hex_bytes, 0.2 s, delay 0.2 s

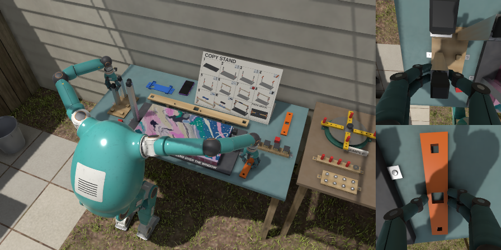R 300 1628 1105, 1 100 0, 87 -1 -49, 35, tips 0 -28 145, 12 25 146, -12 25 146. L -579 1486 1659, -1 100 1, 92 1 -39, 25, tips 0 23 145, 12 -19 146, -12 -19 146. Base. Camera 2346, -3 75 66, 100 4 0

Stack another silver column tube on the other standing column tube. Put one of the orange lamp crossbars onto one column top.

8058087428168177C7D918008008008008008008008008007FA8097398017FF80EEDC800800800800800800800800800800800800
